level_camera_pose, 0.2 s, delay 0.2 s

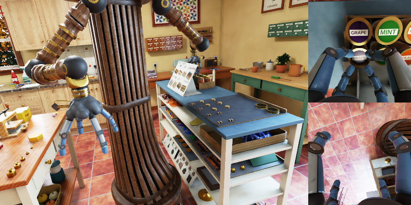R -280 349 633, 0 100 0, 73 0 68, 195, tips 0 -110 179, 109 0 179, 0 109 179, -109 0 179. L 396 367 1935, 0 100 0, 85 0 -53, 50, tips 0 35 179, 35 0 179, 0 -35 179, -35 0 179. Base. Camera 505, -3 33 94, 100 9 0
R430587408500600500573500568195t500500500i500500500m500500500r500500500 L599592734500600500585500447050t500500500i500500500m500500500r500500500 B500500500

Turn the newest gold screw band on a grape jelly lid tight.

L599595734500600500551500414050
